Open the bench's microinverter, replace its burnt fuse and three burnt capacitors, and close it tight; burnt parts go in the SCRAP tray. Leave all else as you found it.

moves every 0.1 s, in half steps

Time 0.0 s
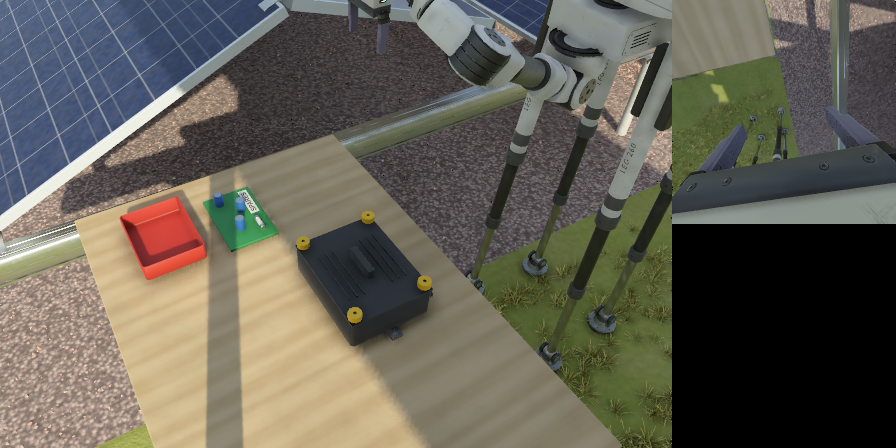C545 R517672578500600500450500587110e566643507

hold
B503499500
B510495500
B521490500
B532484500
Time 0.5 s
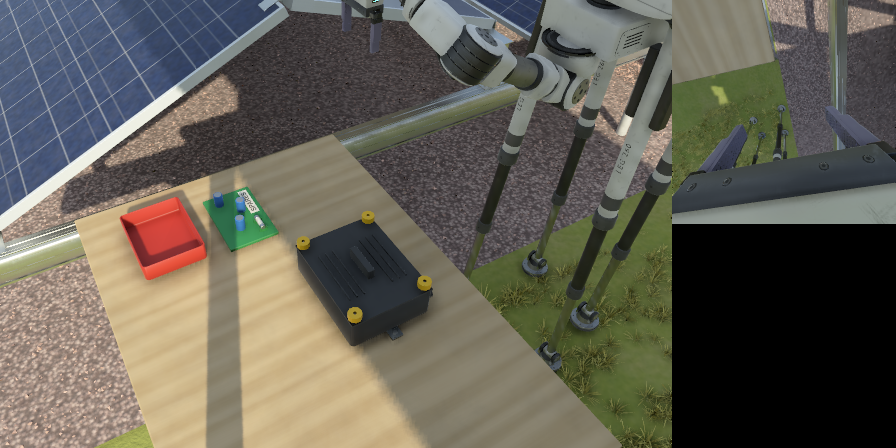C545 R513672577500600500450500587110e561643506

B542480500
B549476500
B555474500
B558472500
B560471500
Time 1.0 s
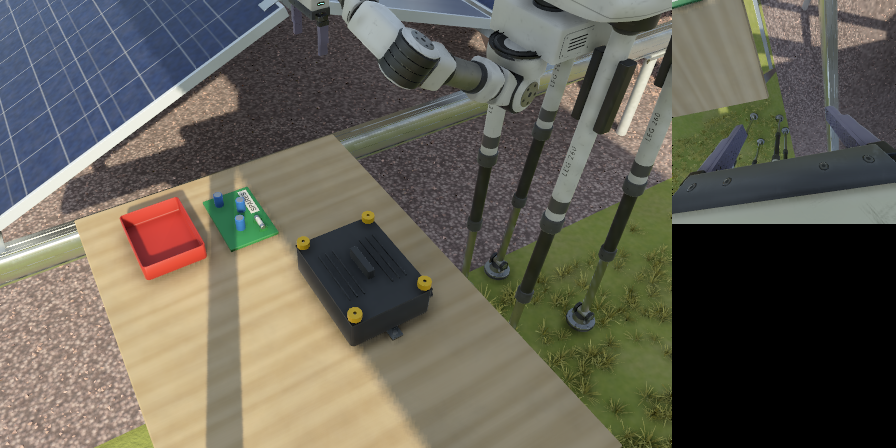C545 R480672575500600500450500587110e532643504

B560471501
B558472501
B554474500
B548477500
B540481500
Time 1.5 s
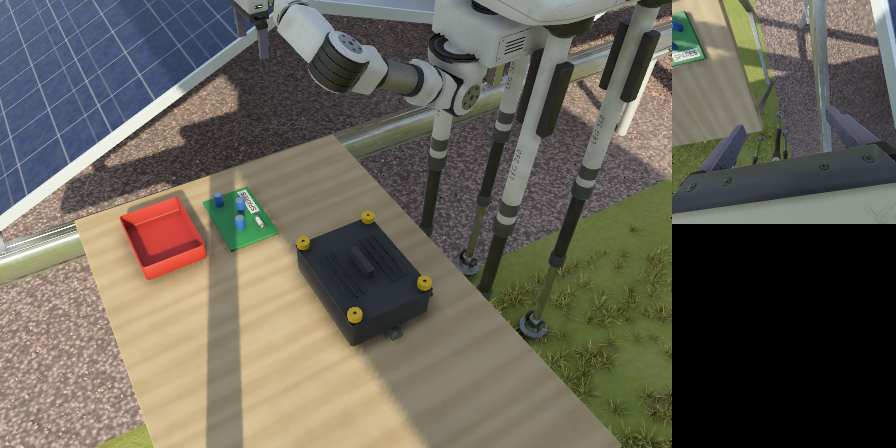C545 R448673572500600500450500586110e499643501

B530485500
B520490500
B510495500
hold
hold
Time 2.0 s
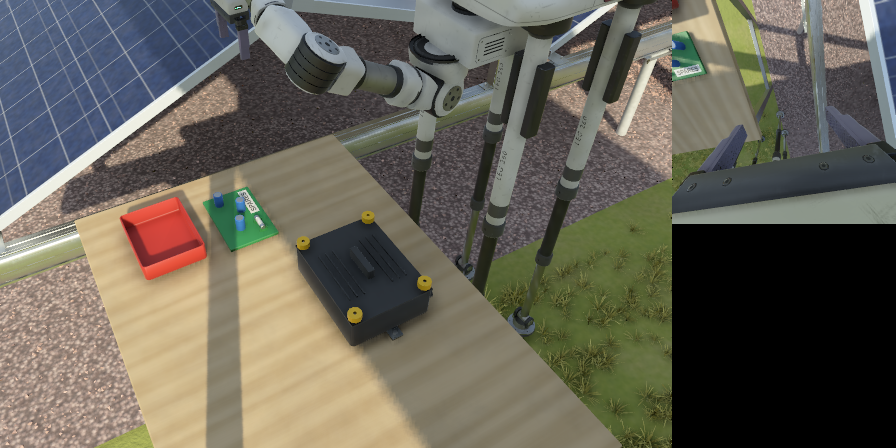C545 R440672571500600500450500586110e489643501

hold
hold
hold
hold
R512504484500500500460
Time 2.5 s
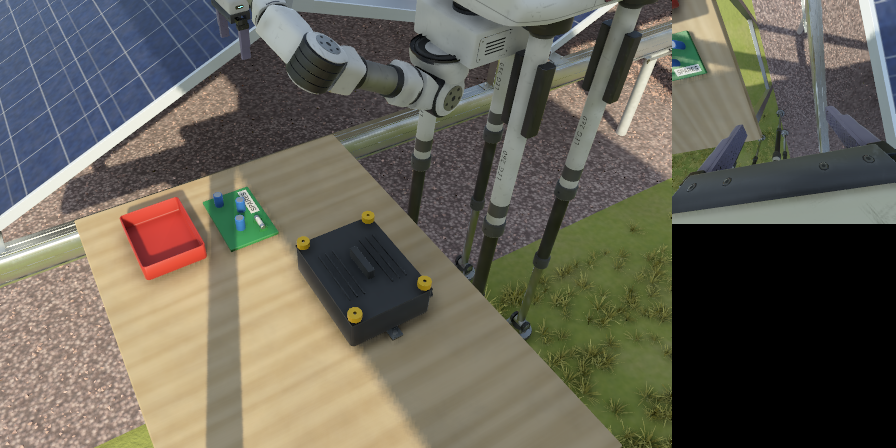C545 R440672571500600500450500587110e489643501

R526508464500502500460
R542514435500502500460
R557518416500502500500
R564520406499504499460
R566520403499504499460
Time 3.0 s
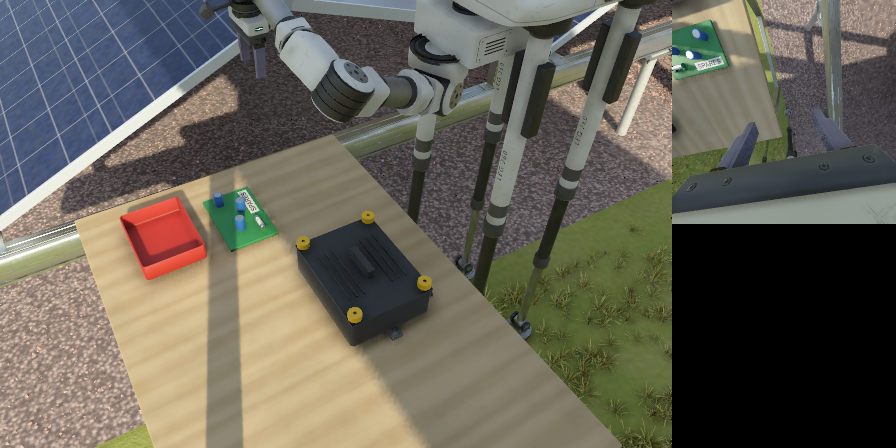C545 R453677552499600500452500588068e501648484

R566520403499504499460
R566522403500504500471e607510430
R566522403e616506438
R566520403500502497500e624498449
R566520403500504497500e620510459
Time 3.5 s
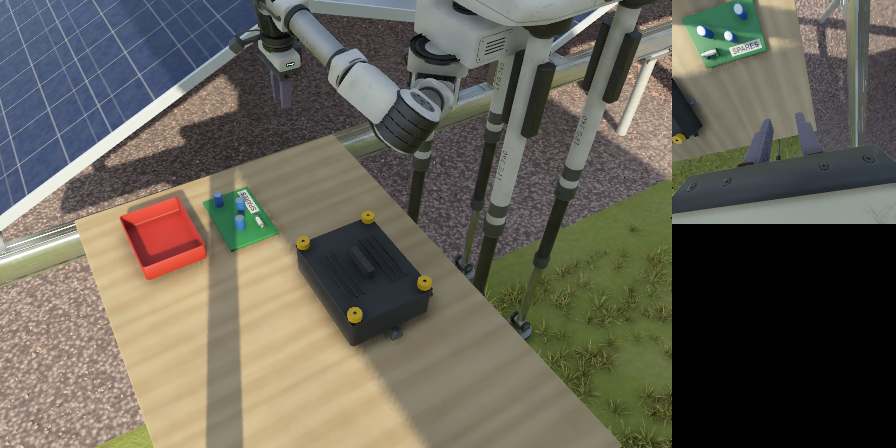C545 R470682526500600500455500589032e529652466

R566520403499504499500e628506469
R565520405499504499500e631504480
R565520405e630504490
R566522406501504499500e624514499
R565522405e621512509
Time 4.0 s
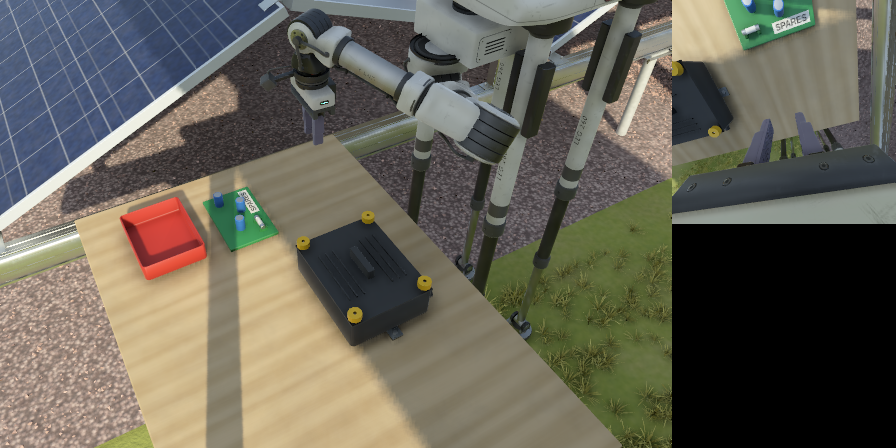C545 R488688500500600501458499591032e563655461

R565520405499504499500e620502522
R565520405e607510524
R565520405500504500500e600506531
R564520406500504500500e590508533
R558520415e567520525
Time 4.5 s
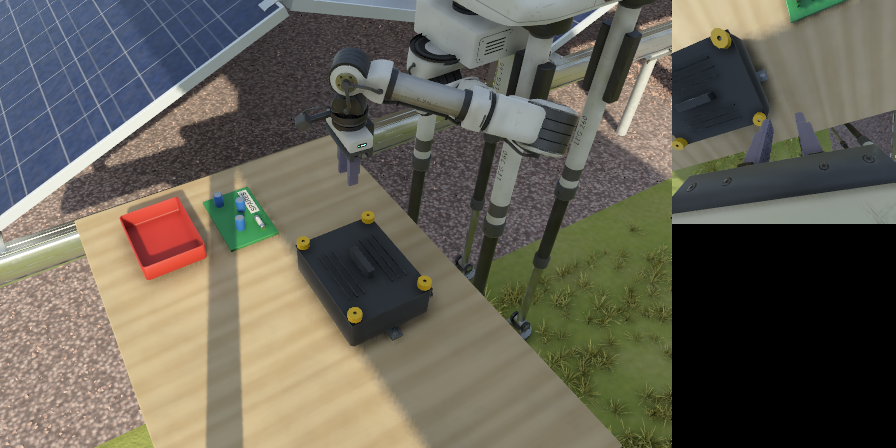C545 R505693475500600500461499592032e591657468

R547518429499502499500e547530514
R531516452
R516514477
R505508491
R500502497500502500500
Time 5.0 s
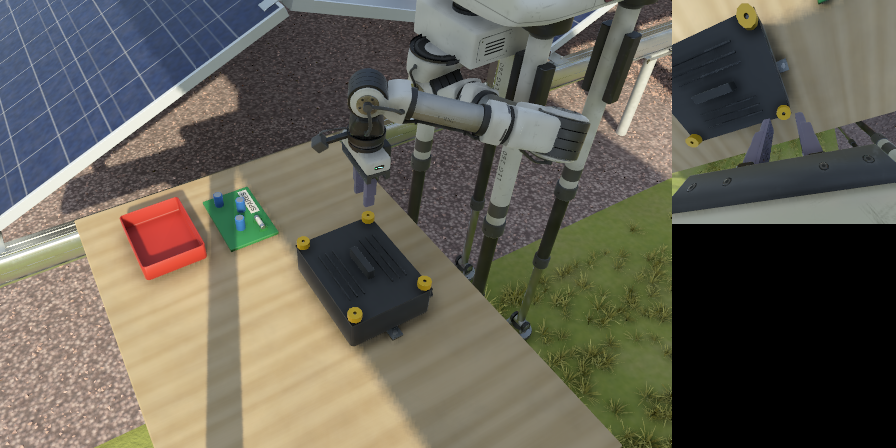C545 R511697466500600500461500592032e598663470

R500500500
hold
hold
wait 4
R507510501500506500500
R511524502499512501500
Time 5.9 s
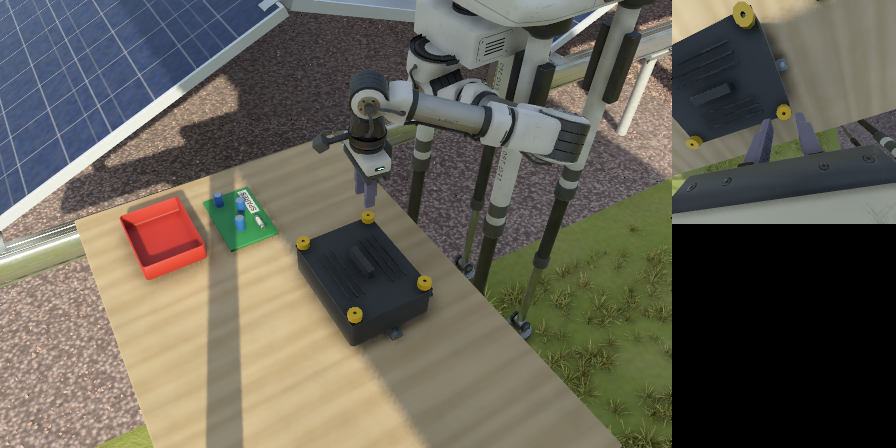C545 R511697466500600500464500593032e599663470

R511538502499514501500
R510546501500510500500
R504546501
R503538500500502500500
R500530500
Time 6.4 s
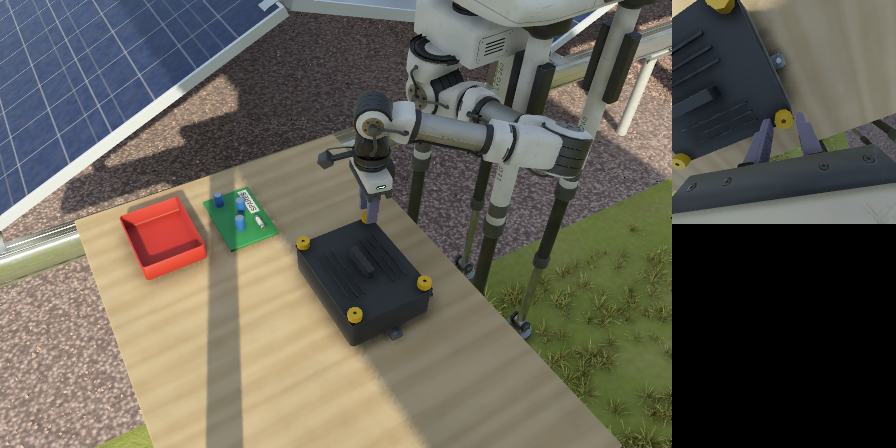C545 R513708467500600500471500596032e602671470

R500522500
R500512500
R500504500
hold
R500500500500500500483
hold
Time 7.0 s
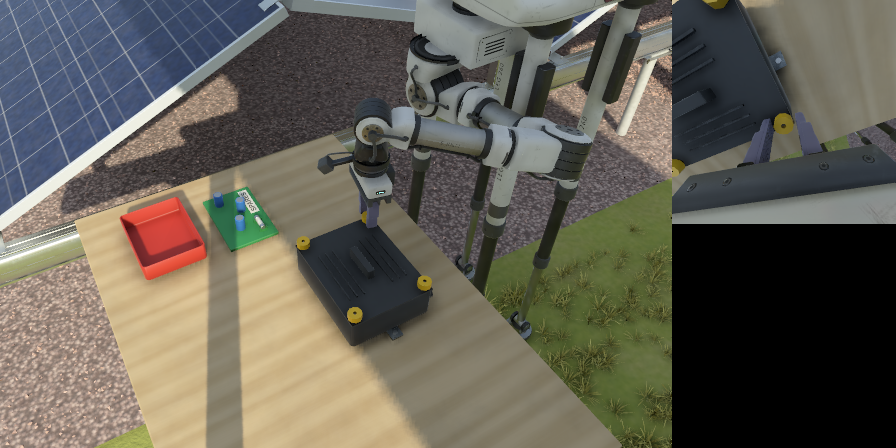C545 R513711467500600500471500596032e602673470

hold
hold
hold
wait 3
R500500500500450500500
R500500500500400500500e507458513
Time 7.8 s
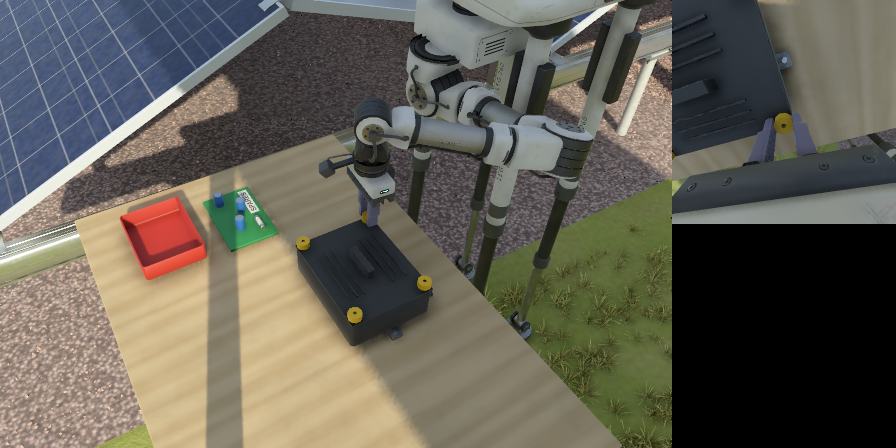C545 R513711466500600500449500586024e602672470

R500500500500378500500
R500500500500378500500
R500500500500378500500
R500500500500378500500e501448520
R500500500500376500500
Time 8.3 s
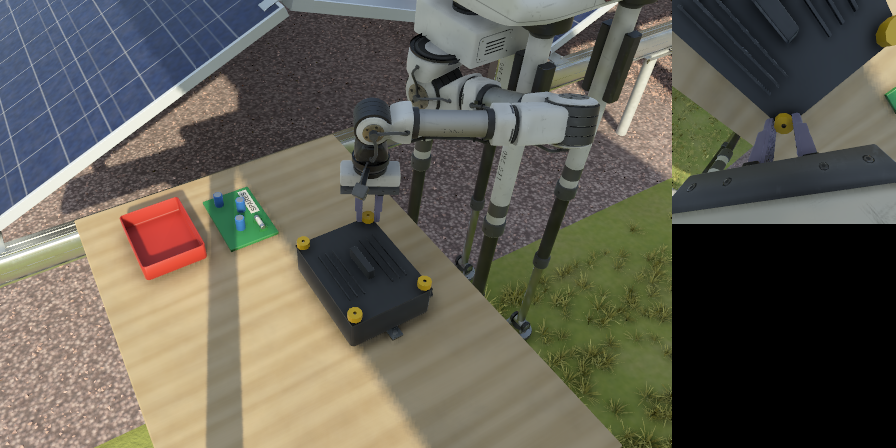C545 R513711466500600500400500504024e604658475

R500500500500376500500e499476510
R501500501500378500500e502492504
R501500501500378500500e503504500
R501500501500378500500e502494504
R501500501500378500500e501500501
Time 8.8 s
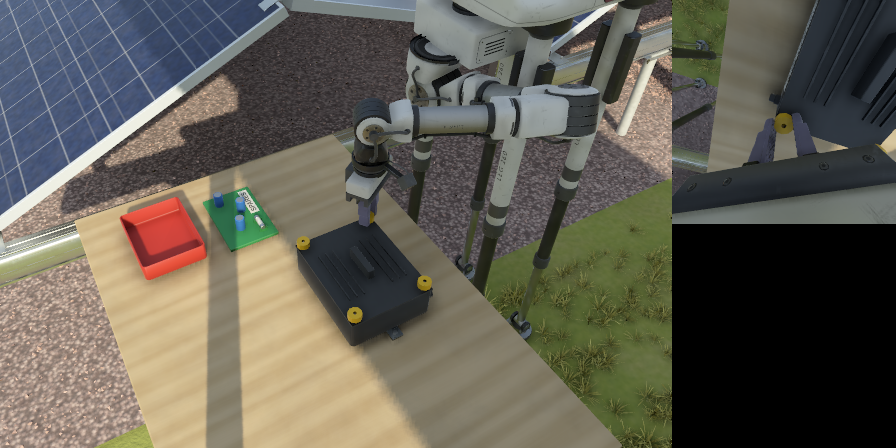C545 R513711466500600500453500412024e604654477

R501500501499376501500e500502500
R501500501499376501500e500502500
R501500501500378500500e500508497
R501500501500378500500e501500501
R501500501500378500500e501500501
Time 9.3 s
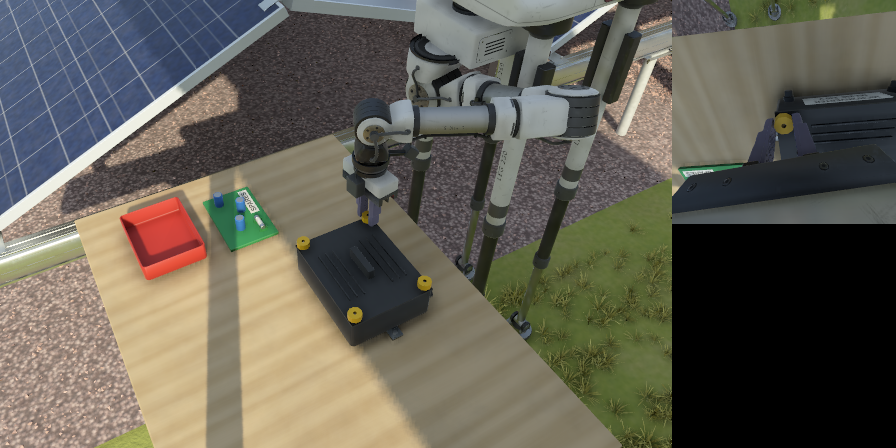C545 R513711466500600500568500427024e604655476

R501500501499376499500e500494503
R501500501499376499500e501504499
R501500501499378499500e501502499
R501500501499378499500e497502497
R501500501499378499500e499492501
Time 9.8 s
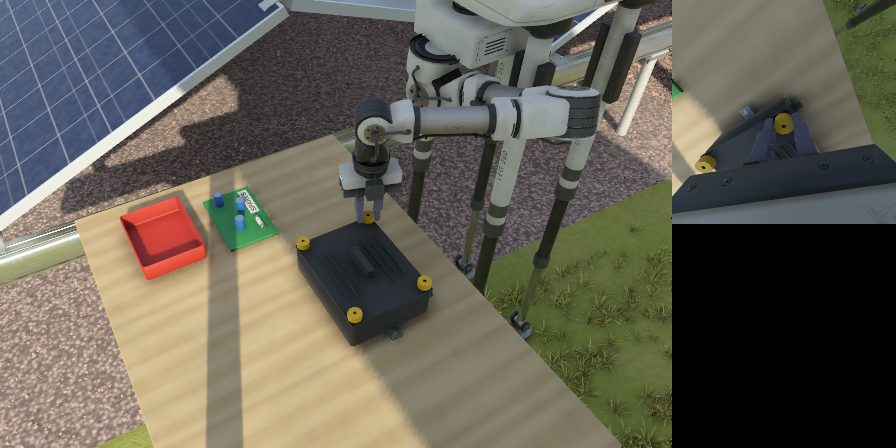C545 R513711466499600500596501529024e604655476

R500500503500378500500e500494503
R500500503500386500510e500482508
R500500503500426500508
hold
R501500501500496500500
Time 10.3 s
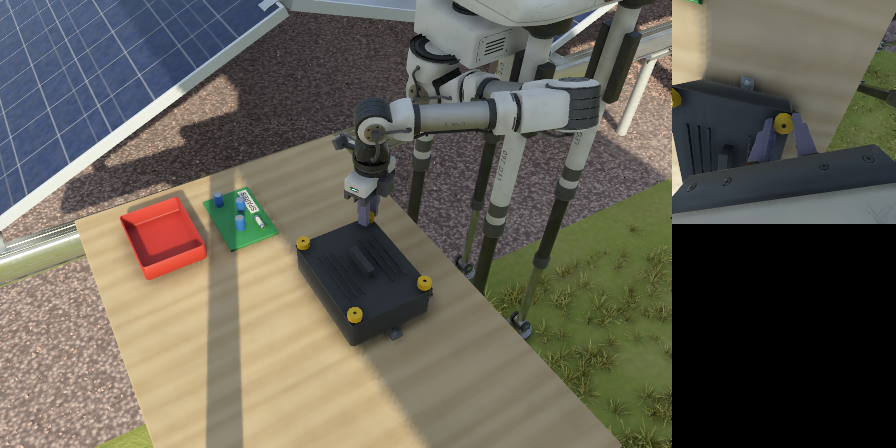C545 R513711467499600500557500582031e604652478

hold
R500500500
hold
hold
R500500500501550499500
R499500499501598499500
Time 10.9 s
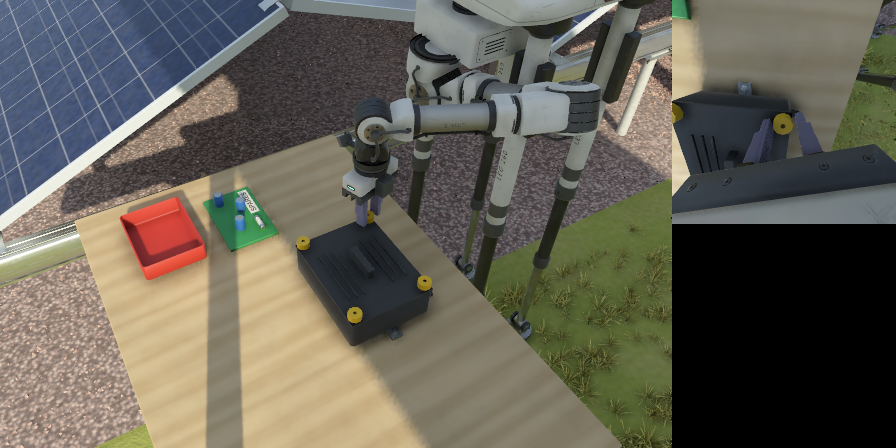C545 R513711467500600500575500566032e604653477

R499500499500620500500
R500500500500620500500e496556477
R500500500500622500500
R500502500500622500500
R500500500500622500500e498512496
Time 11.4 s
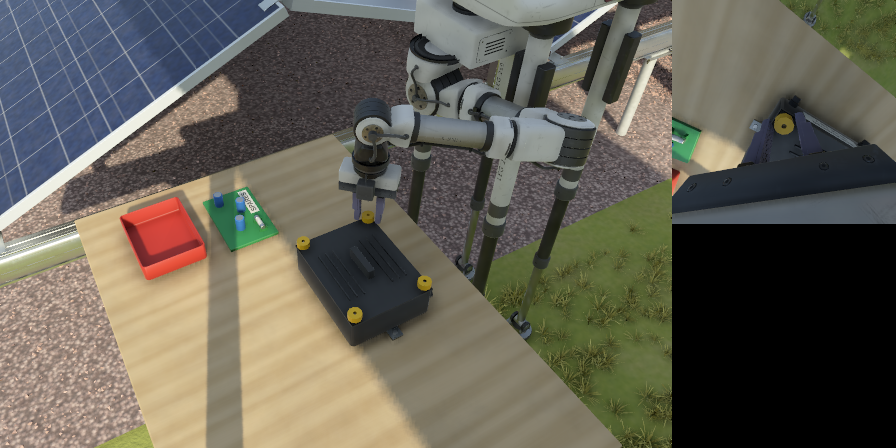C545 R513711466500600500596500473032e603667472

R500500500500620500500e499502499
R500500500500620500500e500490503
R500500500500622500500
R500500500500622500500e501498501
R500500500500622500500e500502500
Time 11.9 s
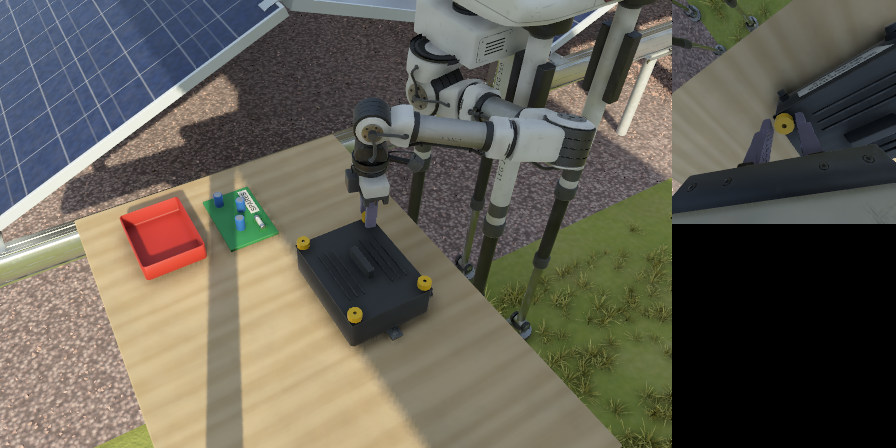C545 R513711466500600500508500400032e603667472

R500500500500622500500e502488504
R499500501500622500500e500500500
R500500500501620499500e499500499
R500500500501620499500e497504497
R500500500500622500500e501498501
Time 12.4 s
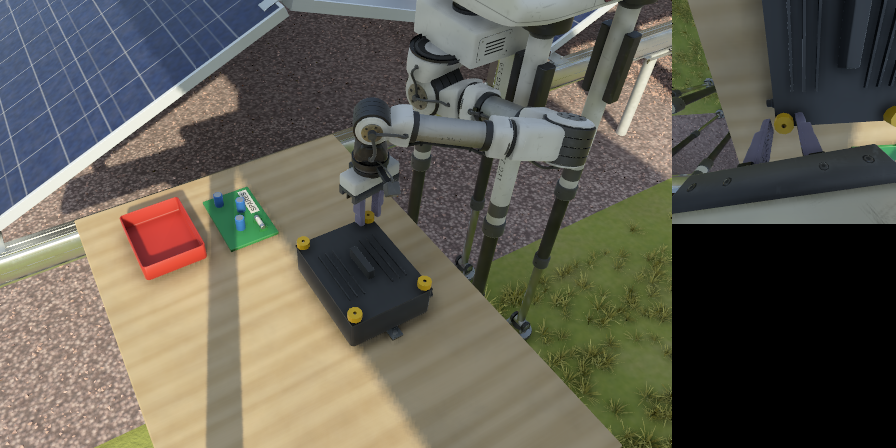C545 R513711467500600500415500448032e603667472

R500500500500622500500e501498501
R500500500500622500500e500510497
R500500500501622499500e499500499
R500500500500622500500e500500500
R500500500500620500500e502488504
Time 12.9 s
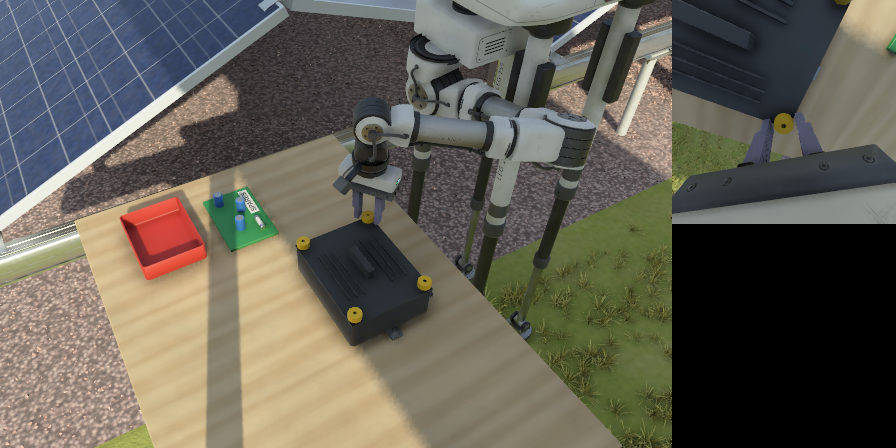C545 R513711467500600500410500544032e603667472

R500500500500620500500
R500500500500614500483
R500500500500574500500e496522493
hold
hold
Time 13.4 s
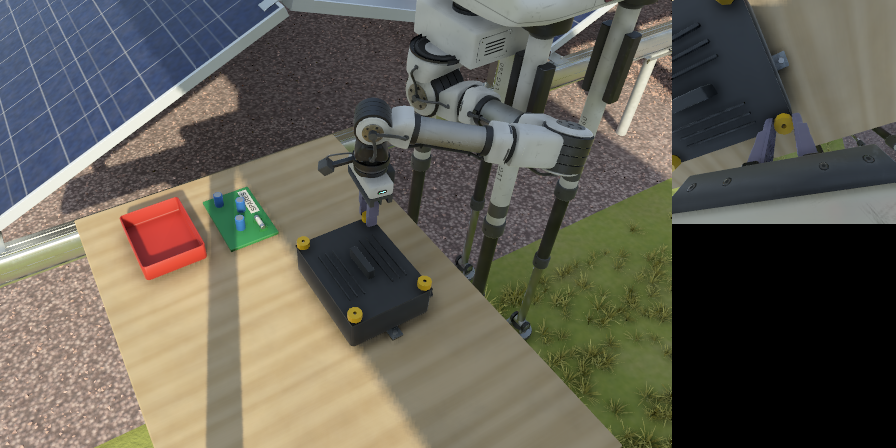C545 R513711466500600500466500594025e603670471

hold
hold
R500500500500450500500
R500500500500400500500
R500500500500380500500
R501500501500378500500
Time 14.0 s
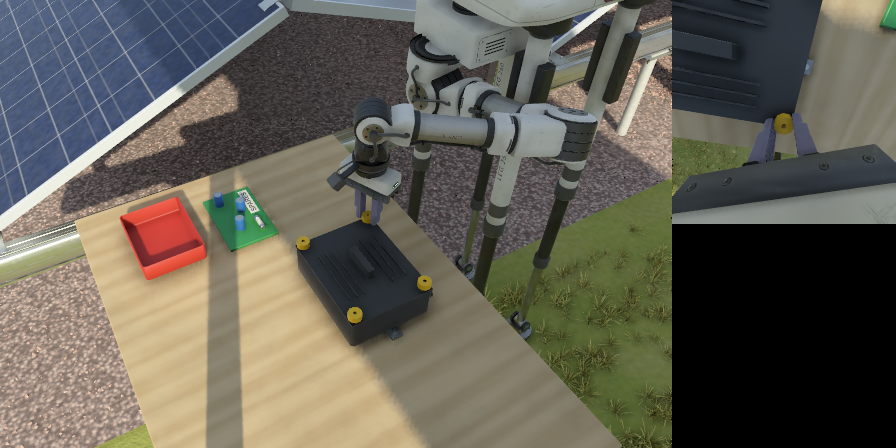C545 R513711466500600500414500552024e603665473

R501500501500376500500e502444521
R501500501500376500500
R501500501500378500500e498472511
R500500500500378500500e497486506
R500500500500378500500e500498500
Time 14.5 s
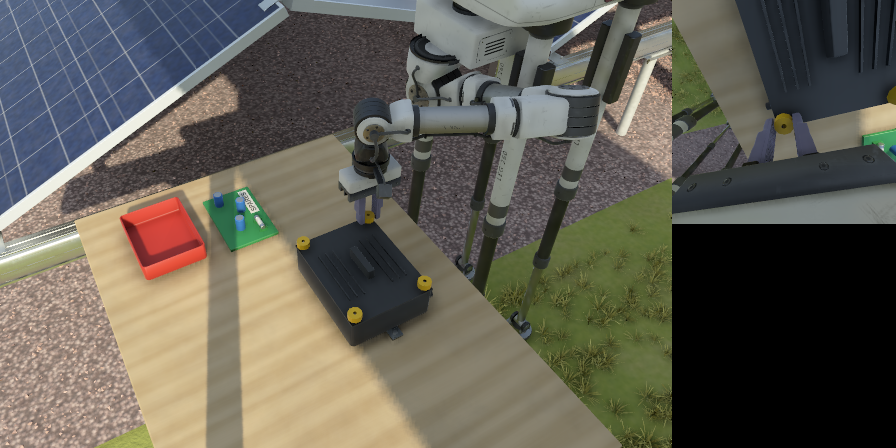C545 R513711466500600500416500445024e604655476

R501500501500376500500e500494503
R501500501500376500500e499504499
R501500501500378500500e500502500
R500500500500378500500e501504499
R500500500500378500500e499496501
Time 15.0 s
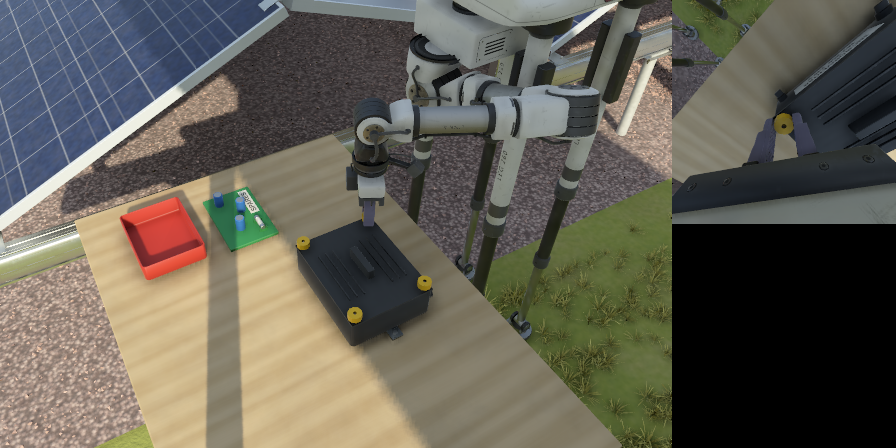C545 R513711466500600500502500400024e604655476

R500500500500378500500e501498501
R500500500500376500500e501504499
R500500500500376500500e500500500
R500500500500378500500e500506497
R500500500499378499500e499494501
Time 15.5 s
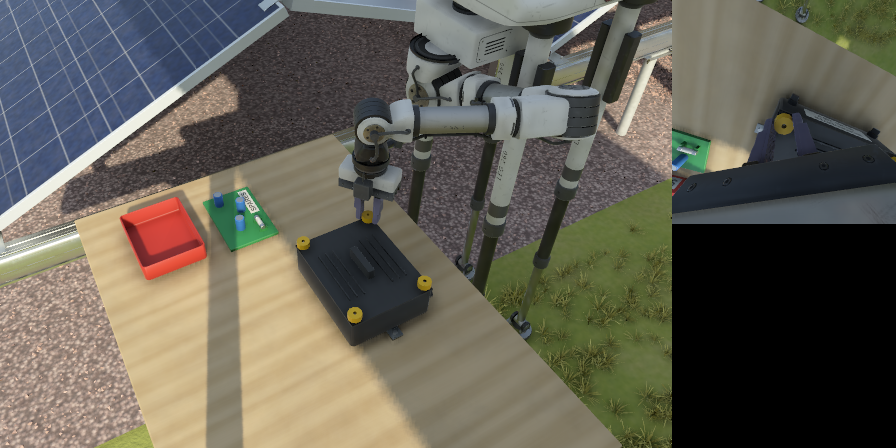C545 R513711466500600500595500468024e604655476

R500500500499376499500e500498500
R501500501500376500500e500496503
R500500500499378499500e497502497
R501500501499378499500e497492503
R500500500500386500510e500500500
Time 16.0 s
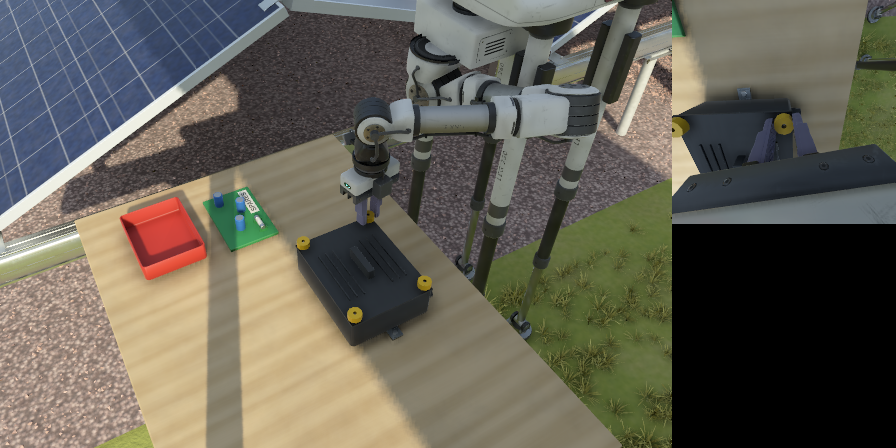C545 R513711466500600500570500571024e604654477

R500500500500426500508e500504497
hold
hold
R501500501500500500500
hold
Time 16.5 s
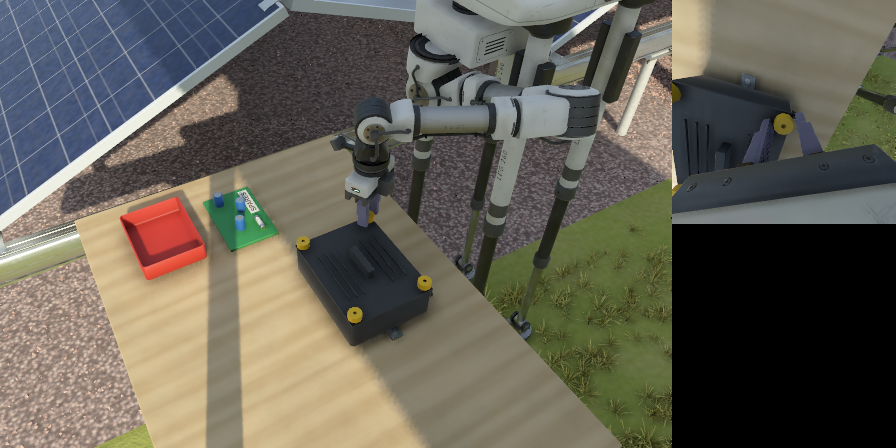C545 R513711467500600500553500585032e604655476

R500500500
hold
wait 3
R500500500500550500500
R500500500501600499500
R500500500501620499500
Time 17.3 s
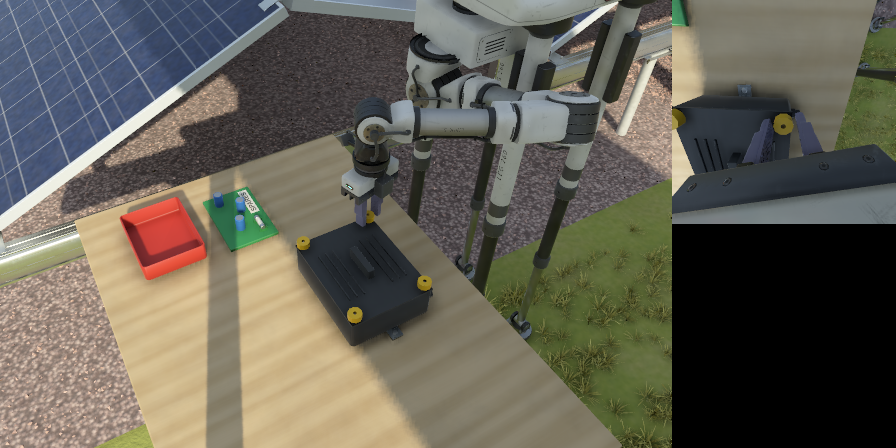C545 R513711467500600500579500562032e604659475

R500500500500622500500e494552480
R500500500500622500500
R500500500500622500500e500518494
R500500500500622500500e503502500
R500500500500624500500e500490503
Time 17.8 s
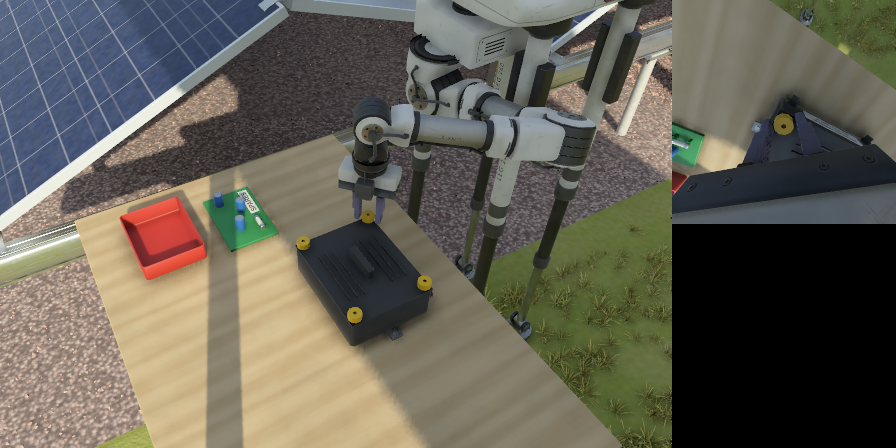C545 R513711466500600500594500467032e603667472

R499500501500624500500e500500500
R500500500500622500500e500492503
R500500500500622500500
R500500500500622500500e497498500
R500502500503624500500e499504499
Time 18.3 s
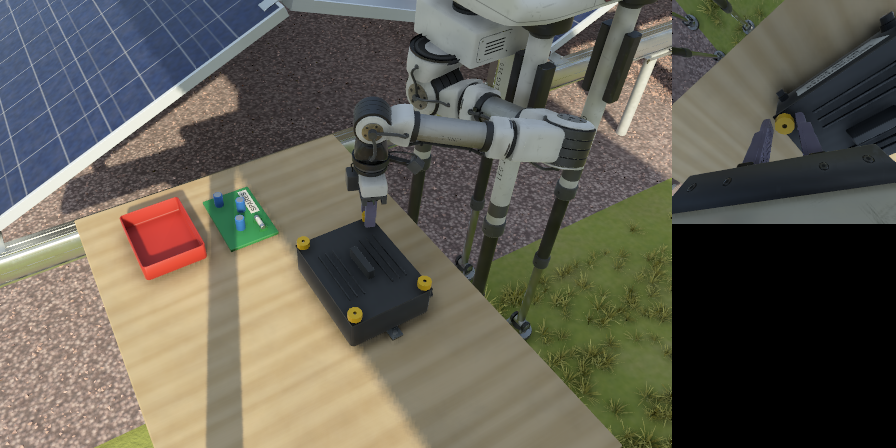C545 R513711467500600500500500400032e603667472

R500500500501624499500e500490503
R500500500500622500500e500502500
R500498500500622500500e503494503
R500500500500622500500e501506499
R500500500500622500500e500500500
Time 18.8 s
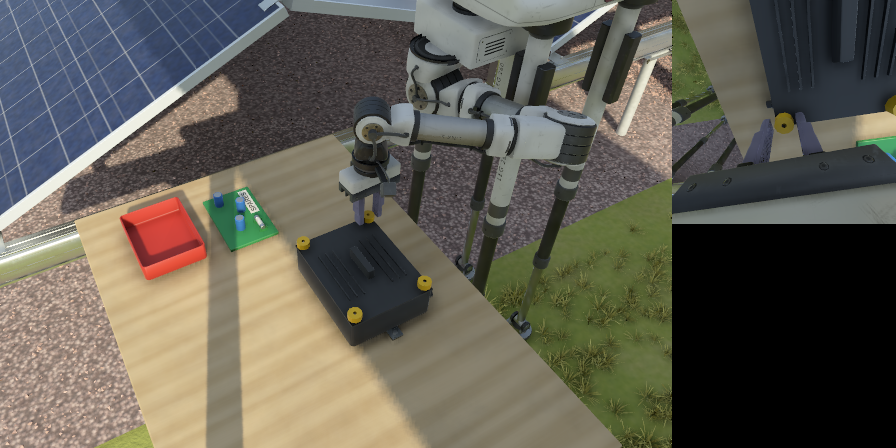C545 R513711467500600499410500456032e603666472

R500500500501624499500e499500499
R500500500501624499500e497494500
R500500500500622500500e500502500
R500500500500622500500e501498501
R500500500500622500500e500500500
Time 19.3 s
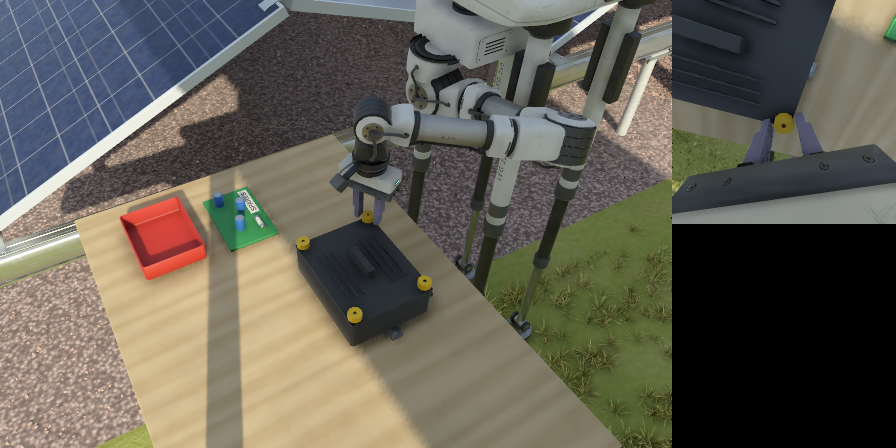C545 R513711467500600500415500553032e603666472

R500500500500614500483
R500500500500574500500
hold
hold
R500500500500500500500
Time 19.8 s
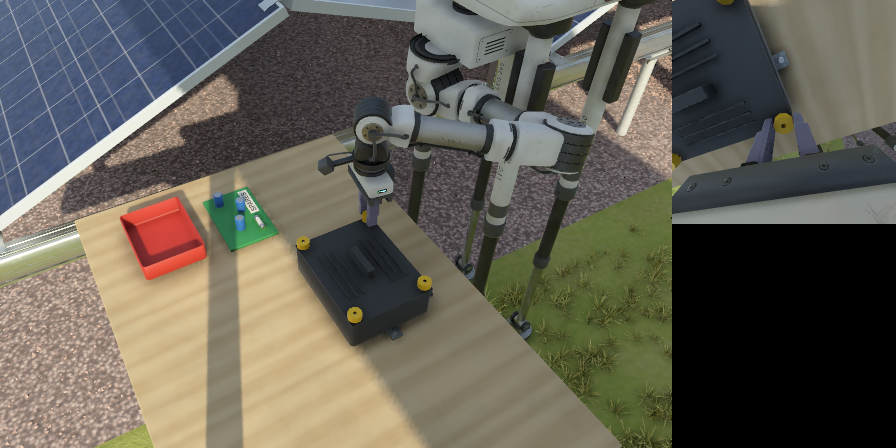C545 R513711466500600500465500594025e603669471

hold
hold
hold
R500500500500450500500e503476508
R500500500500400500500
R500500500500378500500
